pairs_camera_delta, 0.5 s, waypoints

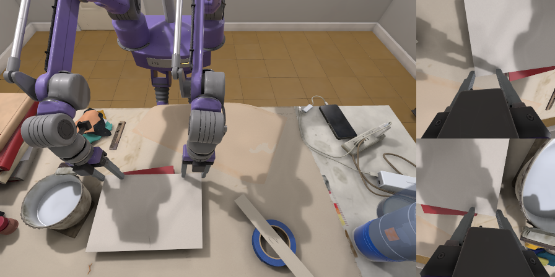R -294 115 623, 14 55 82, -99 11 9, 50. L -44 109 632, -16 56 81, -99 -6 -16, 50. Camera 629, 1 -56 -83

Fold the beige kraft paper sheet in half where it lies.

R: position x=+8 y=-50 z=+6 rotation rx=+0.4 ry=+0.4 rz=+3.5 grip=-1 | L: position x=+58 y=-27 z=-8 rotation rx=-0.4 ry=+4.6 rz=+2.5 grip=-1
